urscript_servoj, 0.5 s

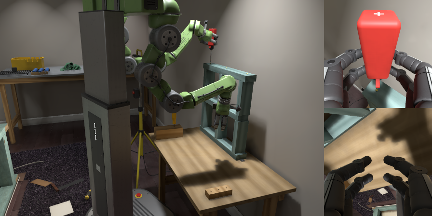R joints 20 -27 55 80 141 136 -109, 418 -267 227, 8 19 -98, -75 -64 -19, 20, tips 19 -19 147, 18 18 147, -18 18 146, -18 -18 146. L joints -24 15 62 62 118 91 -94, 720 73 648, 92 21 -34, 22 -98 -1, 35, tips 18 25 146, 18 -26 146, -18 -26 145, -18 25 146. Torso joints 688. Base. Camera -623 -1039 743, 60 73 -31, 77 -64 1
servoj([0.3540, -0.4757, 0.9607, 1.4042, 2.4632, 2.3785, -1.8987]) # right
rq_move(214) # right
set_thumb([0.019, -0.019, 0.147]) # right
set_index([0.018, 0.018, 0.147]) # right
set_middle([-0.018, 0.018, 0.146]) # right
set_ring([-0.018, -0.018, 0.146]) # right
servoj([-0.4114, 0.2677, 1.0766, 1.0838, 2.0565, 1.5883, -1.6377]) # left
rq_move(184) # left
set_thumb([0.018, 0.025, 0.146]) # left
set_index([0.018, -0.026, 0.146]) # left
set_middle([-0.018, -0.026, 0.145]) # left
set_ring([-0.018, 0.025, 0.146]) # left
set_torso([0.688])
set_base([0.000, 0.000, 0.0000])

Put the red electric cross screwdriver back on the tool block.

servoj([0.3550, -0.4773, 0.9592, 1.4062, 2.4652, 2.3764, -1.8983]) # right
set_thumb([0.019, -0.018, 0.147]) # right
servoj([-0.4153, 0.2746, 1.1097, 1.0818, 2.0329, 1.6322, -1.6698]) # left
rq_move(214) # left
set_thumb([0.018, -0.005, 0.132]) # left
set_index([0.018, 0.013, 0.127]) # left
set_middle([-0.018, 0.012, 0.128]) # left
set_ring([-0.018, -0.016, 0.125]) # left
set_base([0.000, 0.000, 0.0003])
